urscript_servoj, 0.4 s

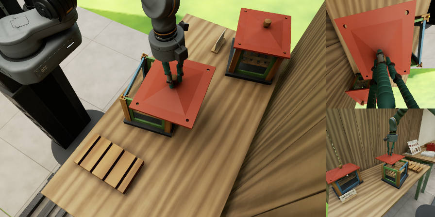R joints -64 60 31 96 -12 53 39, 553 177 1035, 13 4 -99, -76 -63 -12, 28. Torso joints 832. Base. Camera 784 -265 1680, -27 43 -86, 86 51 -1
servoj([-1.1121, 1.0453, 0.5362, 1.6724, -0.2085, 0.9332, 0.6754])
rq_move(198)
set_torso([0.832])
set_base([0.000, 0.000, 0.0000])

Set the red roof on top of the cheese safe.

servoj([-1.3005, 1.2081, 0.4157, 1.8985, -0.1767, 0.8459, 0.6712])
rq_move(255)
set_base([0.000, 0.000, 0.0001])
